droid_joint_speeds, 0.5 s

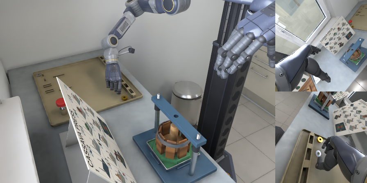R joints 84 72 -115 100 101 -45 -60, 387 -251 19, 1 2 -100, 43 90 2, 20, tips 16 23 106, 17 71 108, 6 44 74, -10 40 66, -21 39 60. L joints 71 102 -42 76 103 -104 -12, 446 373 472, 0 0 -100, -88 48 0, 96, tips 15 12 123, 21 -106 124, 4 -106 125, -13 -107 122, -28 -104 102. Torso joints 605. Base. Camera 887 595 725, -48 -65 -59, -80 59 -1

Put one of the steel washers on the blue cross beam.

[0.00, -0.08, -0.05, -0.07, -0.04, 0.03, -0.06, 0.80, 0.000, 0.000, 0.000, 0.000, 0.000, 0.000, 0.000, 0.000, 0.000, 0.000, 0.000, 0.000, 0.000, 0.000, 0.000, 0.00, 0.00, 0.00, 0.00, 0.00, 0.00, 0.00, 0.00, 0.000, 0.000, 0.000, 0.000, 0.000, 0.000, 0.000, 0.000, 0.000, 0.000, 0.000, 0.000, 0.000, 0.000, 0.000, 0.000, 0.000, 0.000, 0.000]
